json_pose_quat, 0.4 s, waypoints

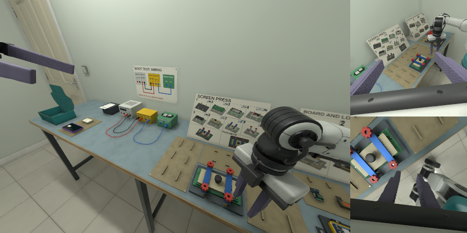R 307 -233 130, 1 0 -100, -98 -21 -1, 40. L 462 217 471, 12 -92 -38, -99 -14 3, 128. Base. Camera 160 -12 505, 87 -12 -48, -13 -99 0
{"right": {"position": [0.307, -0.233, 0.130], "rotation": [0.004, -0.778, 0.628, -0.004], "gripper": 0.040}, "left": {"position": [0.462, 0.217, 0.471], "rotation": [0.375, 0.634, -0.539, 0.410], "gripper": 0.128}, "base": [0.000, 0.000, 0.000]}

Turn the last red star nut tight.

{"right": {"position": [0.274, -0.234, 0.148], "rotation": [0.001, -0.778, 0.628, 0.000]}, "left": {"position": [0.463, 0.217, 0.471]}}
